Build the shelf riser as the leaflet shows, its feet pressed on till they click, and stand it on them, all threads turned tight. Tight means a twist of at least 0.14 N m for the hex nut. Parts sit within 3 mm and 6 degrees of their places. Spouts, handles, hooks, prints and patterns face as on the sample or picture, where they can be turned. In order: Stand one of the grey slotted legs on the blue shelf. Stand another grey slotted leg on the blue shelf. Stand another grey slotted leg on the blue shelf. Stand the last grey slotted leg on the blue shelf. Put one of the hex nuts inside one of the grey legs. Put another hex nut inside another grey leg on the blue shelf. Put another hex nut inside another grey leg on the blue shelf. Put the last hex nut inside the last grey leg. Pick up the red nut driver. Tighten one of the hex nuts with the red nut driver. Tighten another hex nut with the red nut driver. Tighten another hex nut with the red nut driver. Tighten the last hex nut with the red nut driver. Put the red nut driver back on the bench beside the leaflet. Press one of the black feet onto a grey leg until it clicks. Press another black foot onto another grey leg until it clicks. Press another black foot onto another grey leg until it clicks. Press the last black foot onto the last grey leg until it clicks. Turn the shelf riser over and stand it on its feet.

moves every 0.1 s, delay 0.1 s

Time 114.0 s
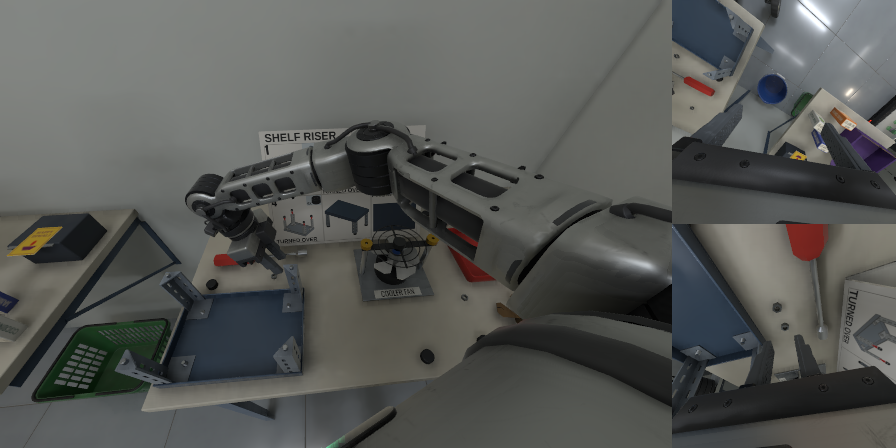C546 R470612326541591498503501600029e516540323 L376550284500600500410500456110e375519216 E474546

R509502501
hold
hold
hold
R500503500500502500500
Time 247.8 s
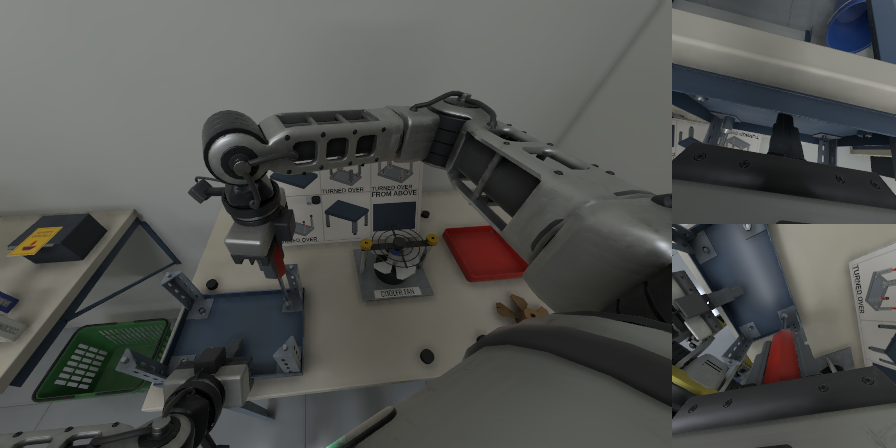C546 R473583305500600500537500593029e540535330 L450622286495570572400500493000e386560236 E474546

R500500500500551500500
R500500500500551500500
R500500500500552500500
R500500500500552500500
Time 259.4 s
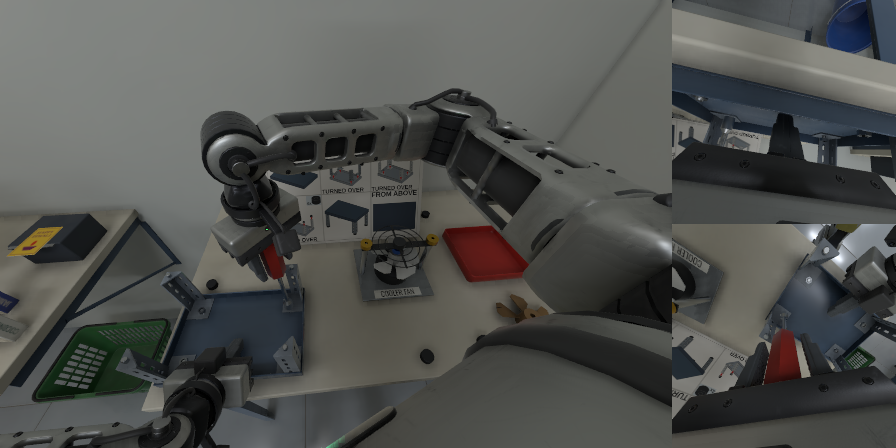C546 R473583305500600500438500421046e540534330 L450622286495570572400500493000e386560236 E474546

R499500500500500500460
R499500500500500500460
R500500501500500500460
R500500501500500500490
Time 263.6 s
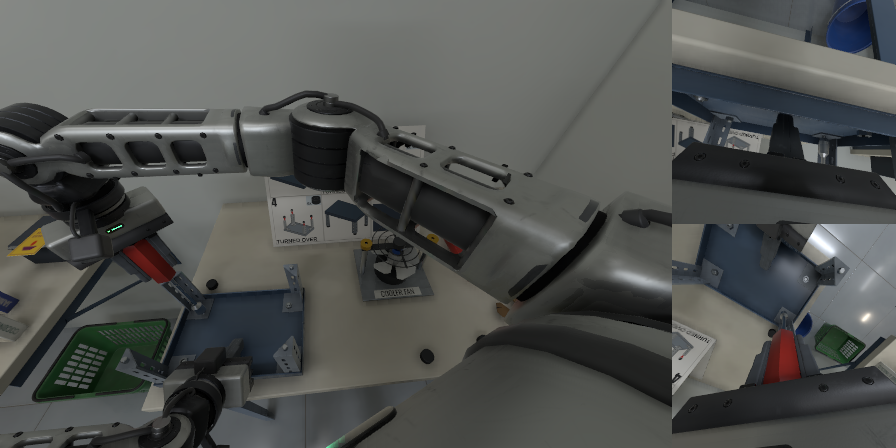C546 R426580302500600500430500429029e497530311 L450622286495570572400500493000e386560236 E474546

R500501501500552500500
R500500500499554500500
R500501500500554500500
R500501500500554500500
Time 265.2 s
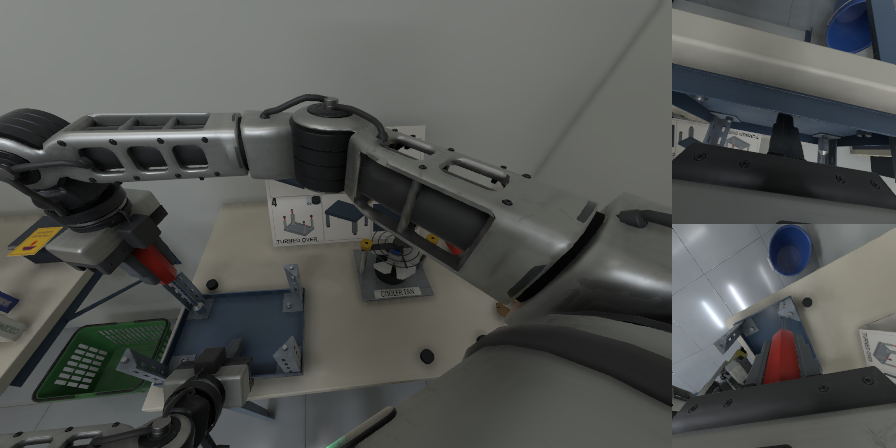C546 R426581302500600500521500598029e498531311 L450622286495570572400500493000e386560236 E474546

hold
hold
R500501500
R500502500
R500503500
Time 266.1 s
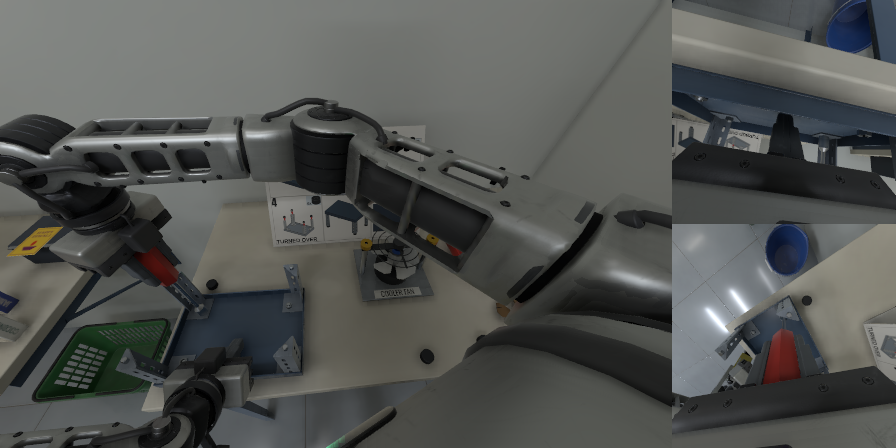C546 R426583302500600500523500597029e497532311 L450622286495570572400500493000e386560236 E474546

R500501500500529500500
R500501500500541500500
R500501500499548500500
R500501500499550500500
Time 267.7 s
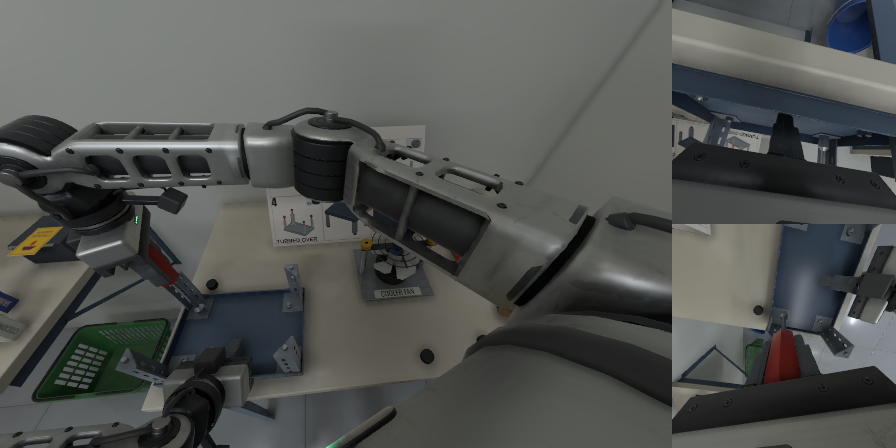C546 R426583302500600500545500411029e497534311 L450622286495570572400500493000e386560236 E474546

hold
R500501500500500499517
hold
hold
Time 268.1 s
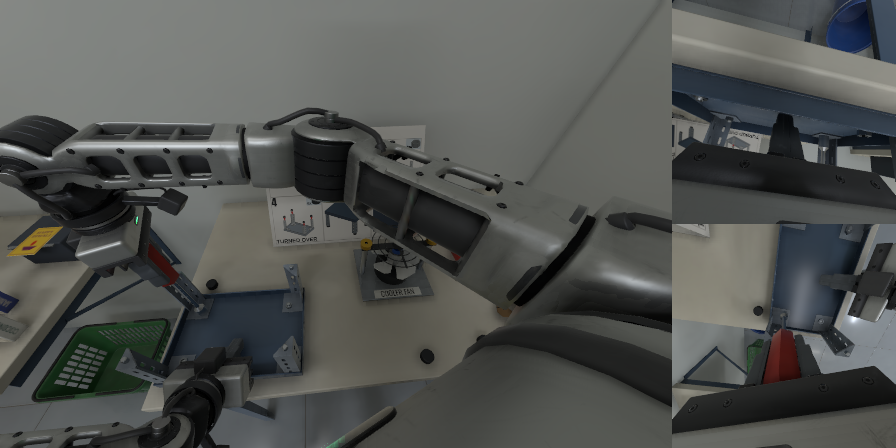C546 R426583302500600500545500411046e497534310 L450621286495570572400500493000e386560236 E474546

hold
R500500500500492500500
R500500500500477500500
R500500501500464500500
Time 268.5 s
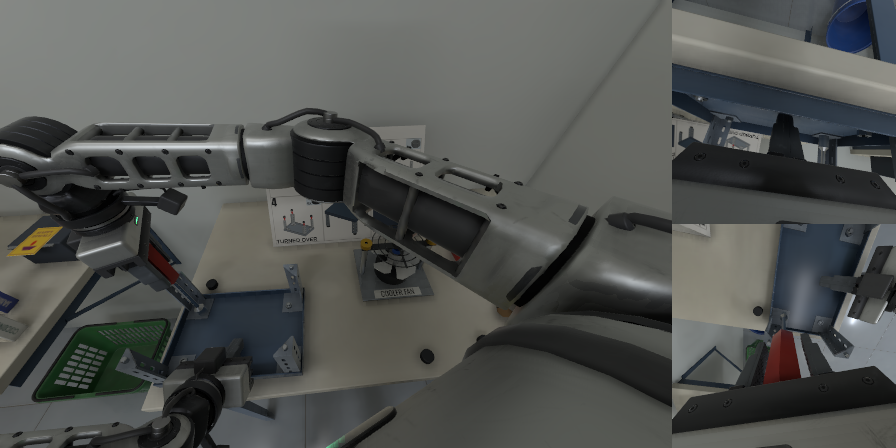C546 R426583302500600500559500419046e497534310 L450622286495570572400500493000e386560236 E474546

R500500501500455500500
R500500500500450500500
R499500500500449500500
R499500501500449500500
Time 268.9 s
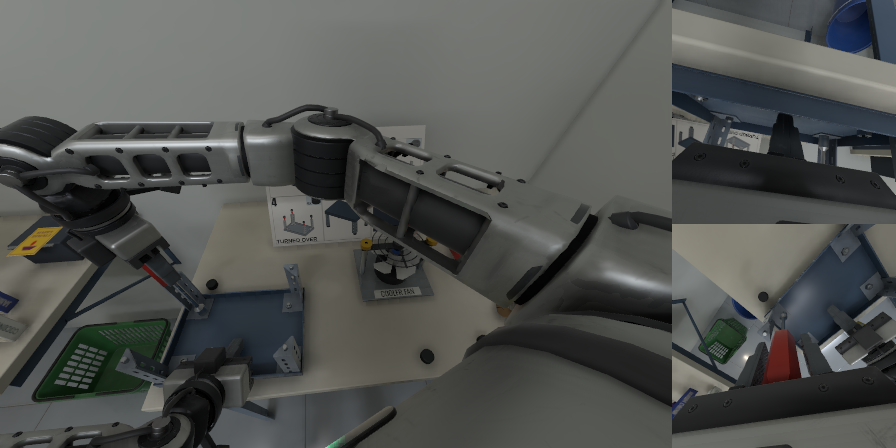C546 R426583302500600500595500469046e497533311 L450622286495570572400500493000e386560236 E474546

R500500500500448500500
R500501500500448500500
R500501501500449500500
R499500501500449500500
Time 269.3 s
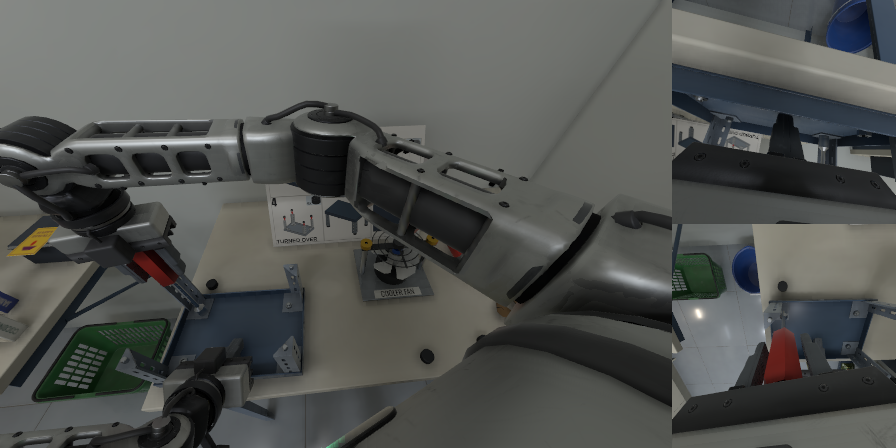C546 R426583302500600500589500546046e497532311 L450622286495570572400500493000e386560236 E474546

R499500500500449500500
R500500500500448500500
R500500500500448500500
R500500500500449500500
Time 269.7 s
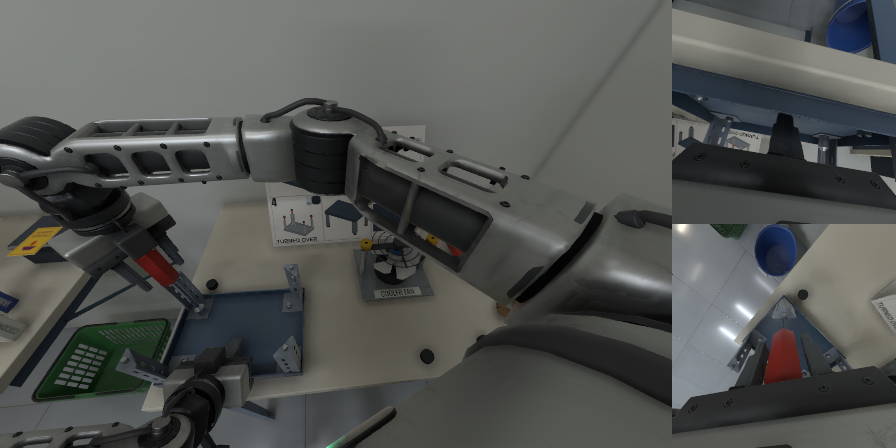C546 R426583302500600500530500595046e498531311 L450622286495570572400500493000e386560236 E474546

R500501500500449500500
R500501501500449500500
R499500501500448500500
R499500500500448500500e499502499
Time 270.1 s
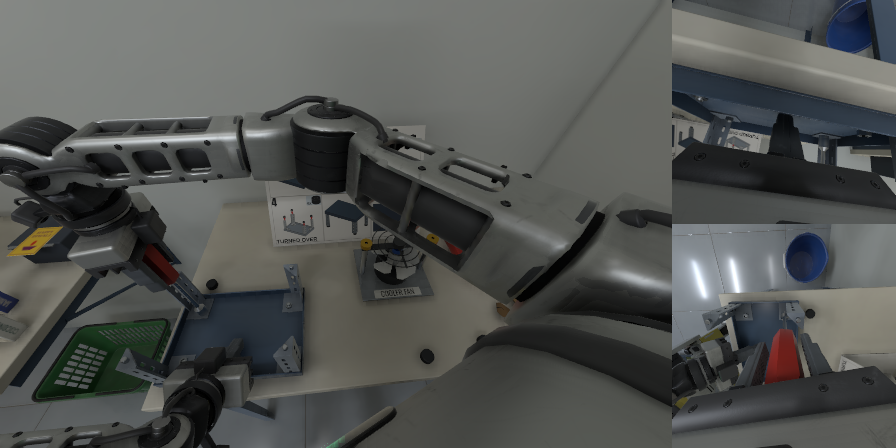C546 R426583302500600500454500589046e498531311 L450622286495570572400500493000e386560236 E474546

R500500500500449500500
R500500500500449500500
R500500501500449500500
R500501500500448500500
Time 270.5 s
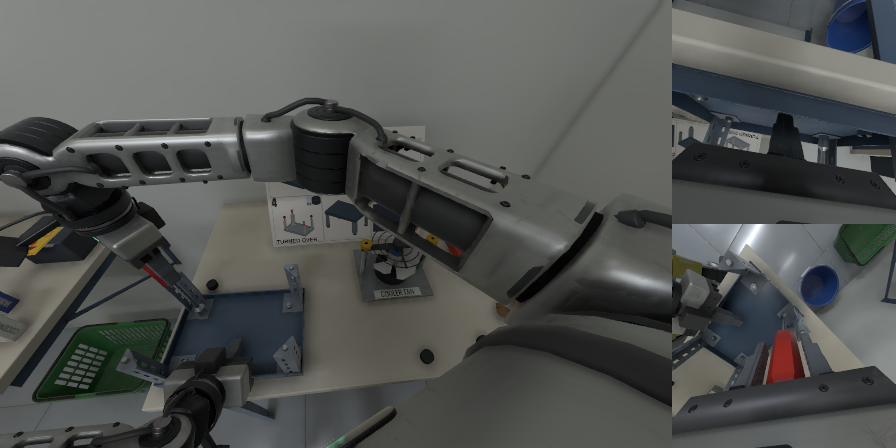C546 R426583302500600500402500521046e497531311 L450622286495570572400500493000e386560236 E474546

R500501500500448500500
R499500500500449500500
R499500501500449500500
R500500501500453500500
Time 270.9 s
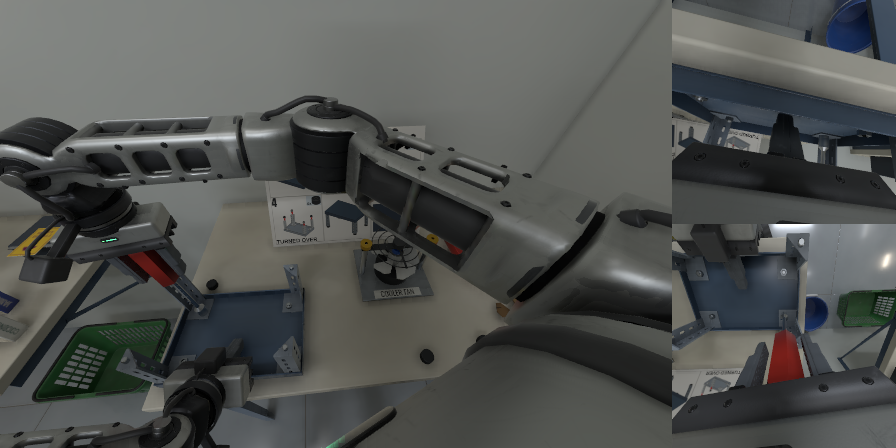C546 R426583302500600500417500445046e497530311 L450622286495570572400500493000e386560236 E474546

R500500500501462500500
R500500500501475500500
R500500500500488500500
hold
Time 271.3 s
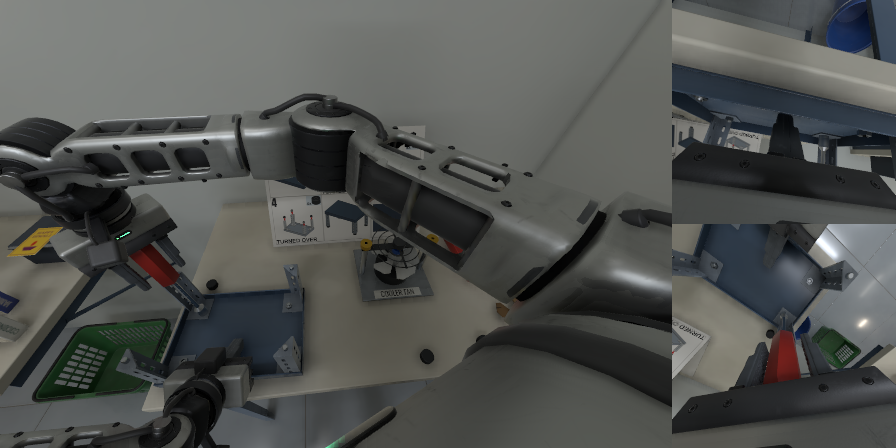C546 R426583302500600500445500416046e498530311 L450622286495570572400500493000e386560236 E474546

hold
R500500500500501500460
R500500500500501500460
R499501501500500500466
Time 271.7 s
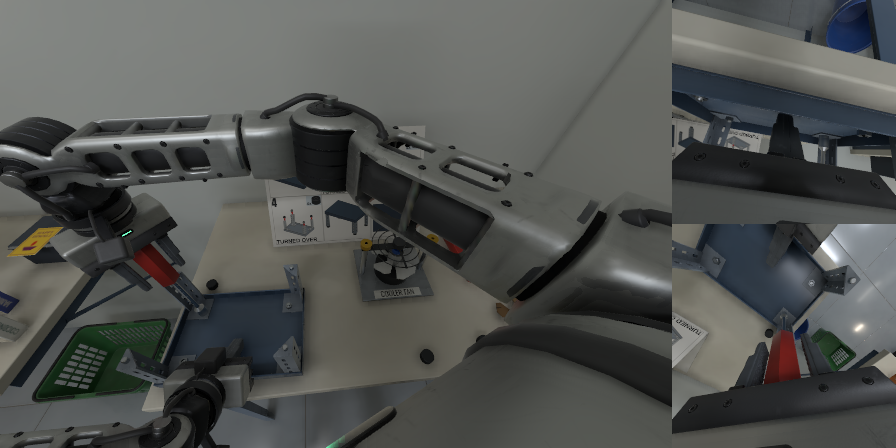C546 R426583302500600500445500417029e498530311 L450622286495570572400500493000e386560236 E474546

hold
R499501500500503500500
R500501500500516500500
R500501500500530500500
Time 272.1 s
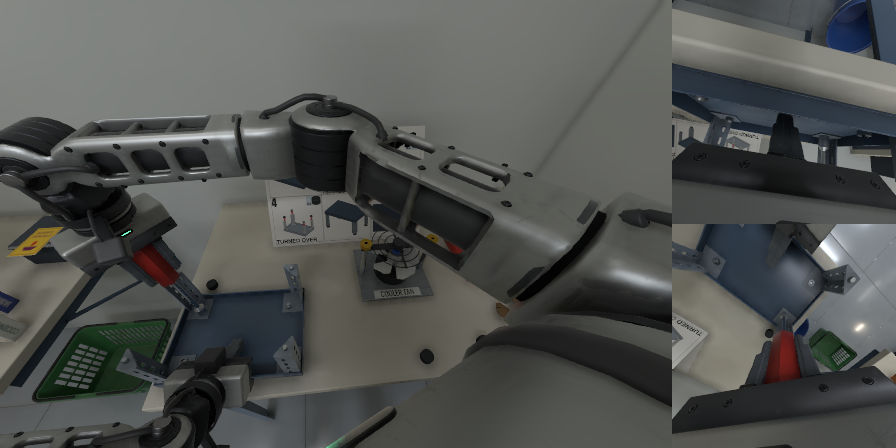C546 R426583302500600500436500423029e497530311 L450622286495570572400500493000e386560236 E474546

R500501501500541500500
R500501501500548500500
R500501501500551500500
R500501501500552500500e500504500
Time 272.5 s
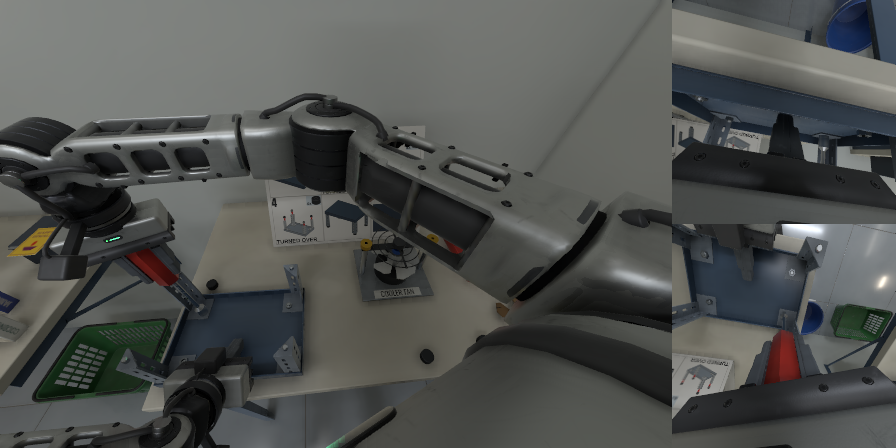C546 R426583302500600500404500472029e498530311 L450622286495570572400500493000e386560236 E474546

R500501501500552500500 Le501499504
R500501500500551500500
R500501500500551500500
R500501500500552499500
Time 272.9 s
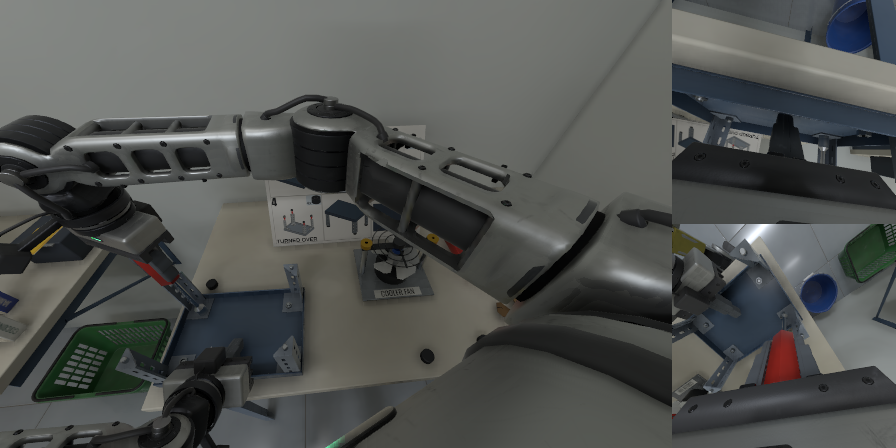C546 R426583302499600500412499548029e498531311 L450621286495570572400500493000e386559237 E474546

R500501501499552499500
R500501500499551500500
R501501500500551500500
R500501500500552499500e498504498
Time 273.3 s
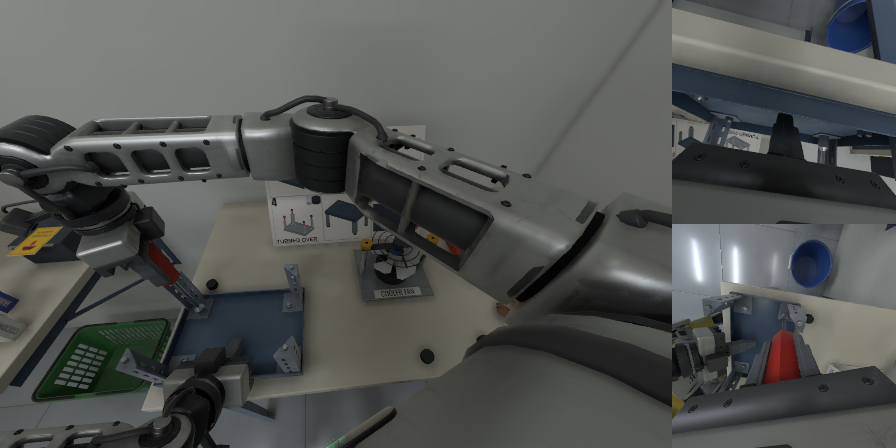C546 R426583302499600500482499598029e498531311 L450621286495570572400500493000e386559237 E474546

R500501500499552499500
R500501500499552500500
R501501500499551500500
R500501500499551499500
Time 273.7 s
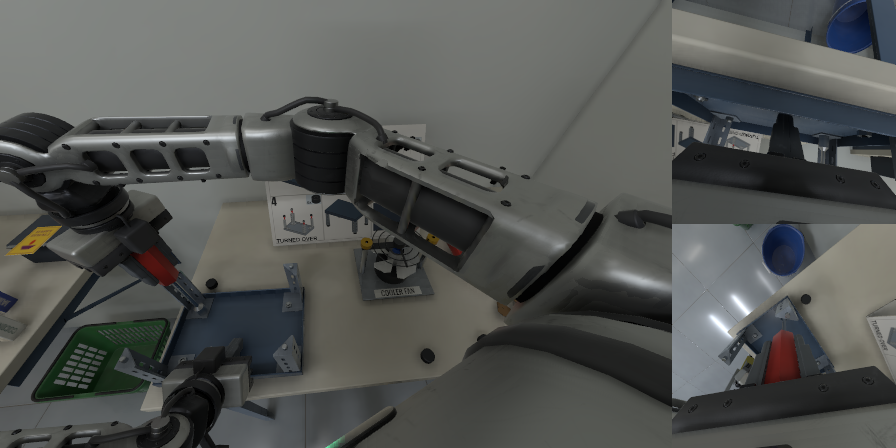C546 R426582302499600500557500582029e498531311 L450621286495570572400500493000e386559237 E474546

R500501499499552499500
R500501499500552499500
R500501499499551500500
R500501500499551500500
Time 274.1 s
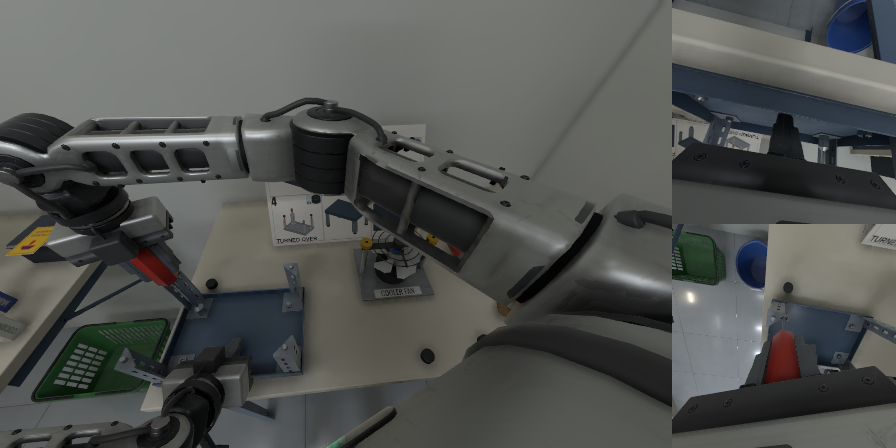C546 R426582302500600501596500527029e497531311 L450621286495570572400500493000e386559237 E474546

R500501500499552500500e499506499
R500501500499552500500
R500501500499551500500
R500501500499550500500
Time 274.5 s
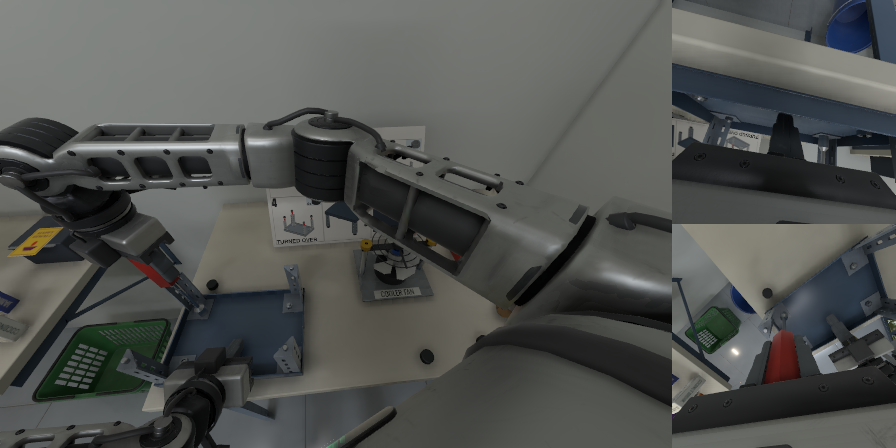C546 R426583302500600501587500451029e497534311 L450622286495570572400500493000e386559237 E474546

R500501499499543500500
R500501499499533500500
R499501500499518500500
R499501500499506500500
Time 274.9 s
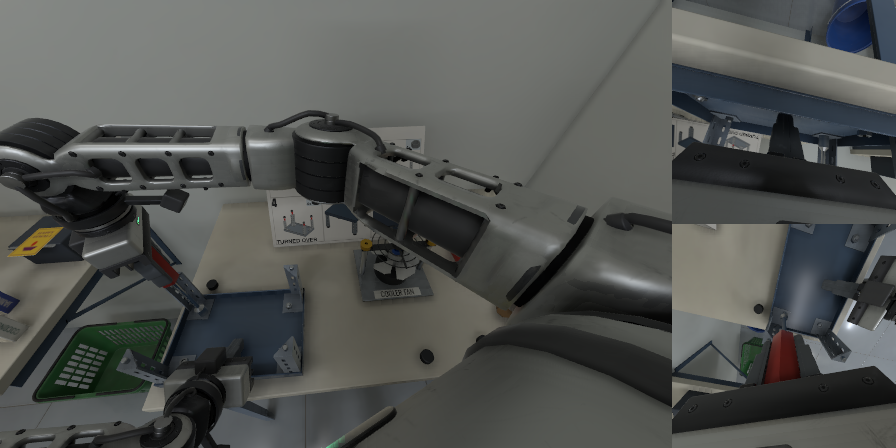C546 R426583302500600501546501411029e497535310 L450622286495570572400500493000e386559237 E474546

hold
hold
R500501500499500500517
hold
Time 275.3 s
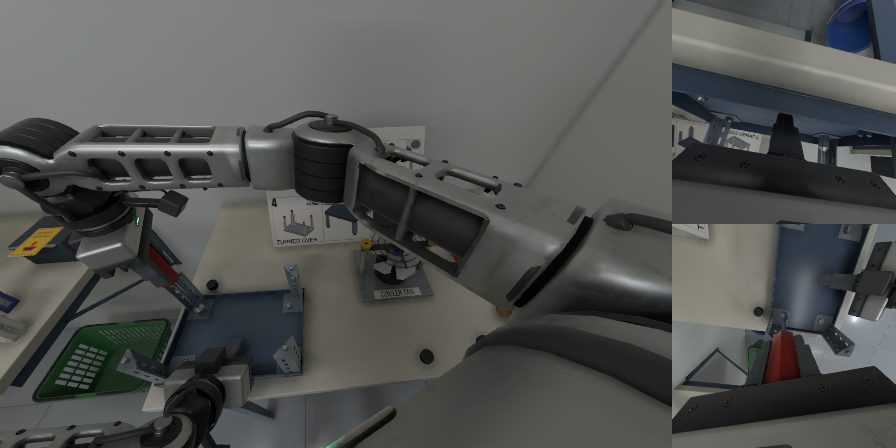C546 R426583302500600500543500410031e497535310 L450622286495570572400500493000e386559237 E474546

hold
R499500500500499500500
R499500501500497500500
R500500501500485500500
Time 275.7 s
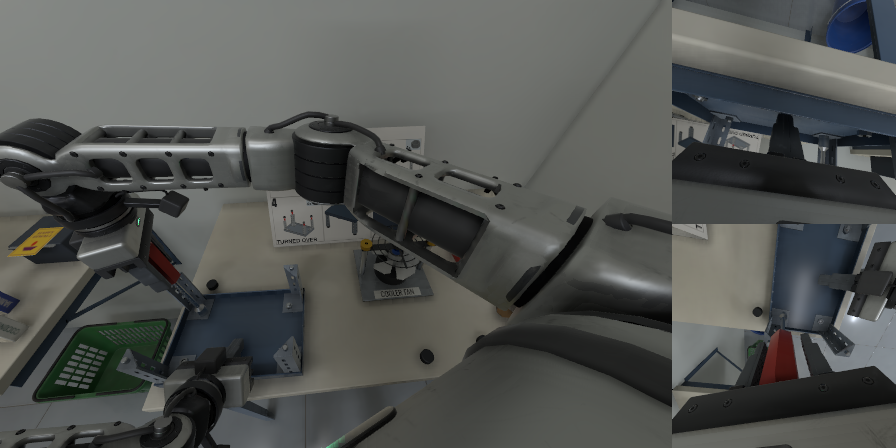C546 R426584302500600500545500411046e497535310 L450622286495570572400500493000e386559237 E474546

R500500500500470500500
R500500500500458500500
R500500500500452500500
R500500501500449500500
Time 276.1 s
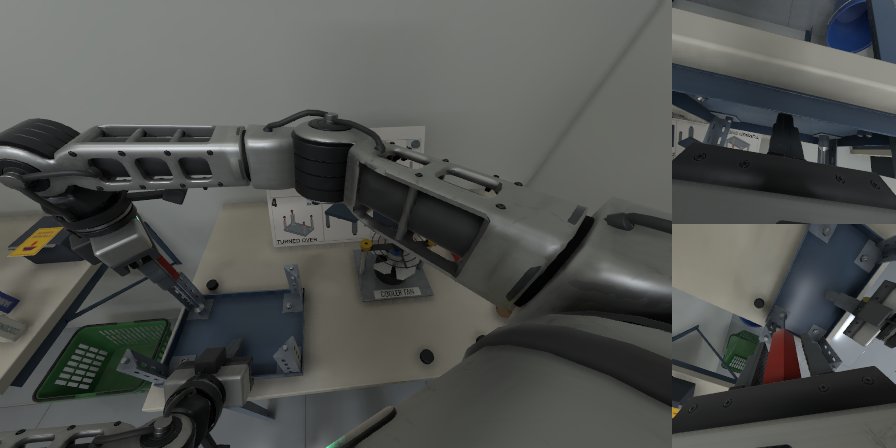C546 R426583302500600500582500442046e497534311 L450622286495570572400500493000e386559237 E474546

R499500501500448500500
R499500500500449500500
R500500500500449500500
R500500500500448500500
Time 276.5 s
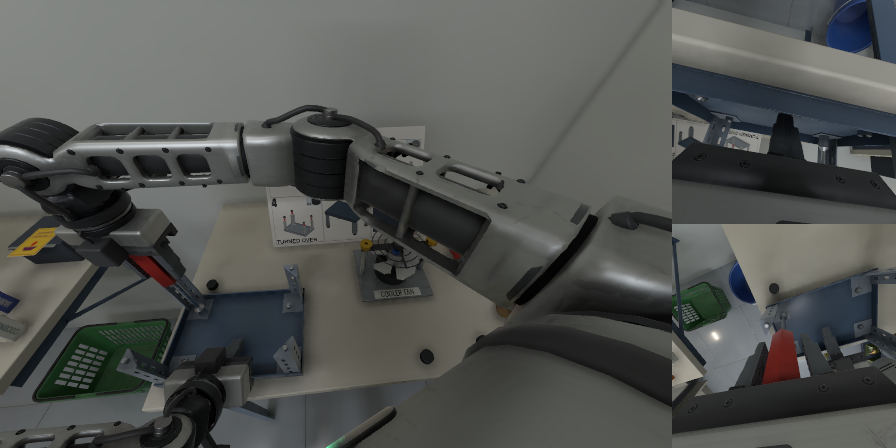C546 R426583302500600500596500527046e497533311 L450622286495570572400500493000e386559237 E474546

R500500500500449500500
R500500500500449500500
R500500501500448500500
R499501501500448500500
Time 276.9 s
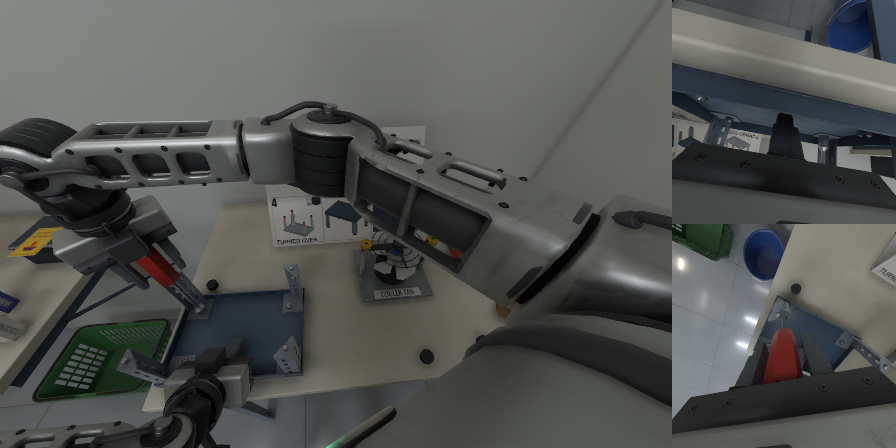C546 R426583302500600500549500587046e497532311 L450622286495570572400500493000e386559237 E474546

R499501500500449500500
R500500500500449500500
R500500500500449500500
R500500501500449500500
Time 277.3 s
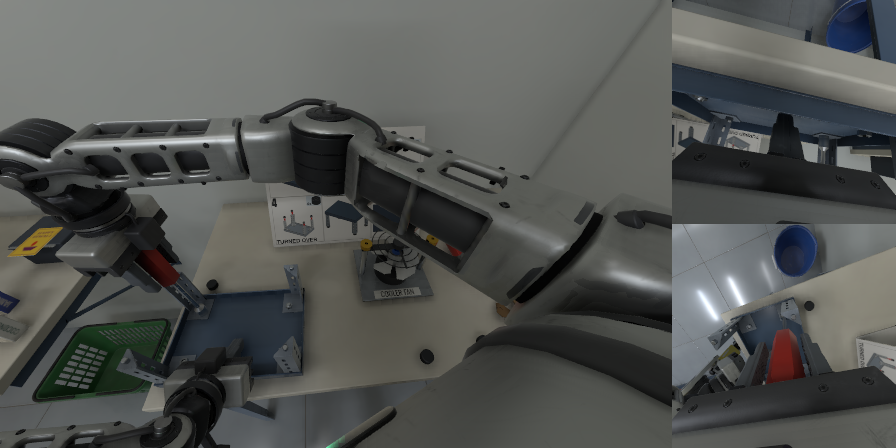C546 R426583302500600500483500598046e497531311 L450622286495570572400500493000e386559237 E474546

R500500500500448500500
R500501500500448500500e499502500
R499501501500449500500
R499500501500449500500
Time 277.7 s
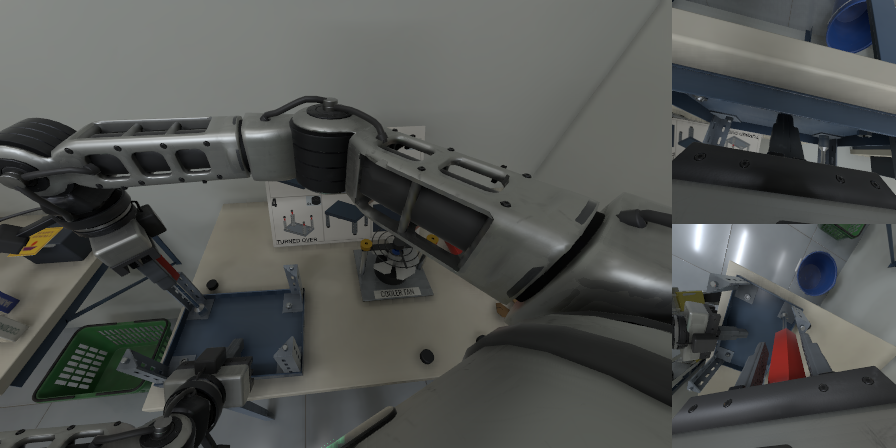C546 R426583302500600500418500557046e497531311 L450622286495570572400500493000e386559237 E474546

R500500500500449500500
R500500500500448500500
R500500500500448499500
R500500500500449499500
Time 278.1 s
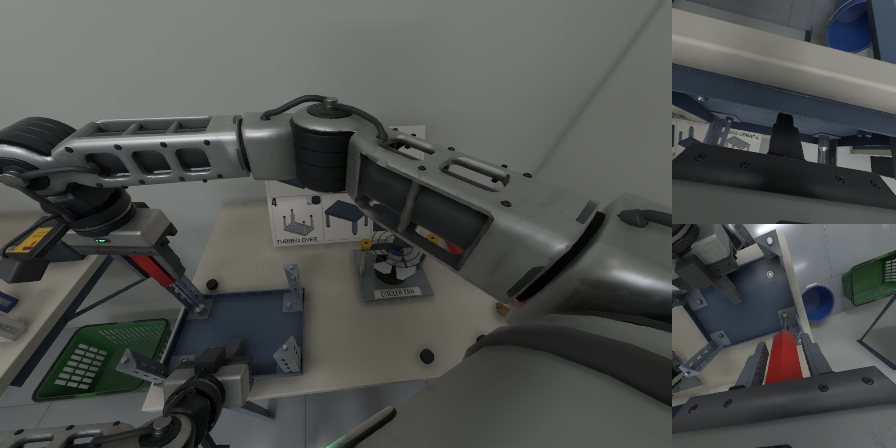C546 R426583302500600500402500482046e497530311 L450622286495570572400500493000e386559237 E474546

R500500500500450500500
R500500501500457500500
R500500501500467500500
R499500500500482500500
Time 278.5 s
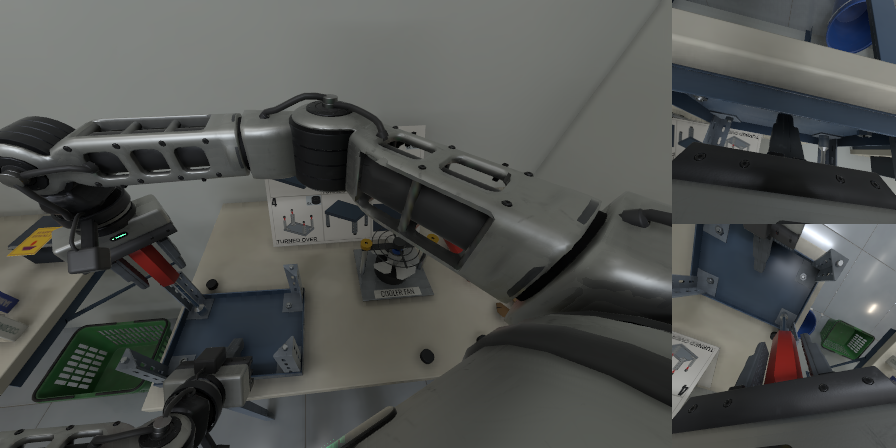C546 R426583302500600500436500423046e497530311 L450622286495570572400500493000e386559237 E474546

hold
R500501500
R500501500500500500460
R500501501500500500460
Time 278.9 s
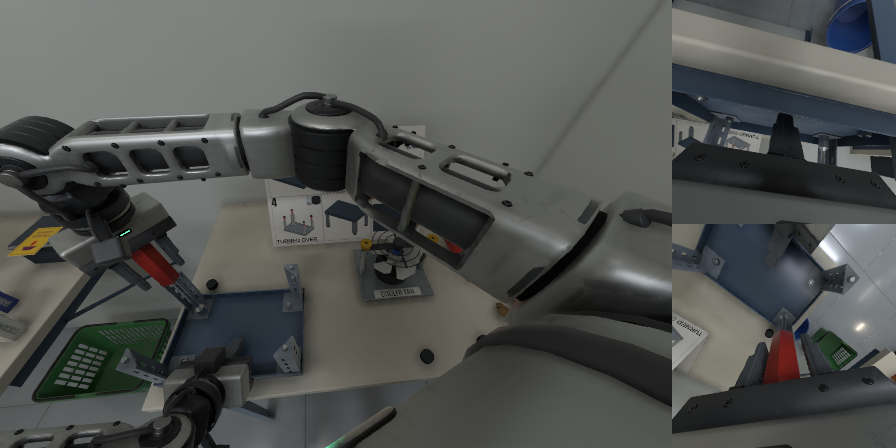C546 R426583302500600500444500417044e497530311 L450622286495570572400500493000e386559237 E474546

R500500501500500500460
R500500500500500500490
R500500500500503500490
R500500500500516500490
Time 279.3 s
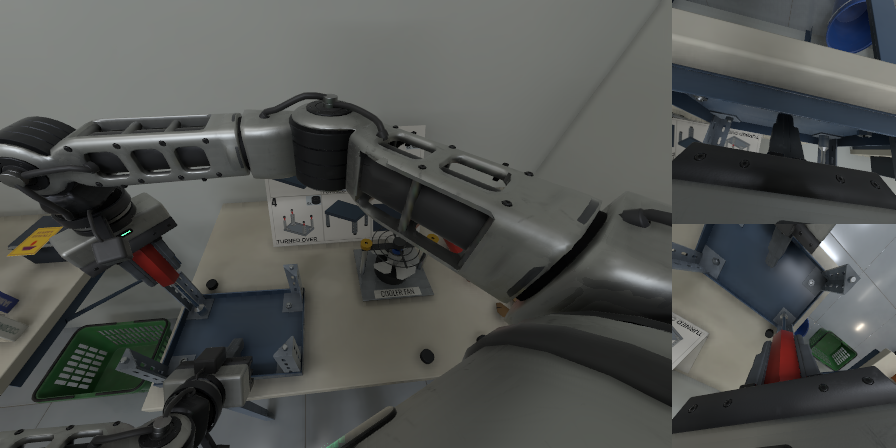C546 R426583302500600500443500418029e498530311 L450622286495570572400500493000e386559237 E474546

R500500500500530500500
R500500500500541500500
R500500501499548500500
R500500501499551500500e500504500
